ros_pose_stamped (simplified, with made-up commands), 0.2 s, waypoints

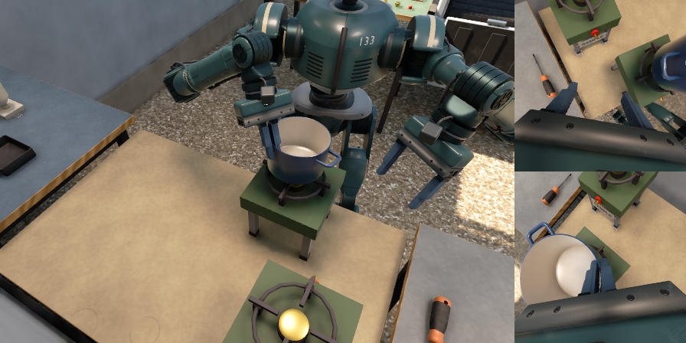R 504 -105 316, 37 30 -88, 63 -78 0, 6. L 546 147 326, 25 -32 -91, -78 -63 1, 80. Base. Camera 990 -11 803, -65 -17 -74, -24 97 -2
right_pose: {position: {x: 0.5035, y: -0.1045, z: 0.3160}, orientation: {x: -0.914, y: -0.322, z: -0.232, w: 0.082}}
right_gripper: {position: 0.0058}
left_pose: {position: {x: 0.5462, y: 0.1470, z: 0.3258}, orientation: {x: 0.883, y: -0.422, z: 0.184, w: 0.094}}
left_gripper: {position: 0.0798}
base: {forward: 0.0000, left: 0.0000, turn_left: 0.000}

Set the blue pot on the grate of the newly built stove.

right_pose: {position: {x: 0.5052, y: -0.1061, z: 0.3003}, orientation: {x: -0.925, y: -0.296, z: -0.221, w: 0.093}}
right_gripper: {position: 0.0000}
left_pose: {position: {x: 0.5461, y: 0.1467, z: 0.3259}, orientation: {x: 0.883, y: -0.422, z: 0.184, w: 0.094}}
base: {forward: 0.0001, left: 0.0001, turn_left: 0.000}
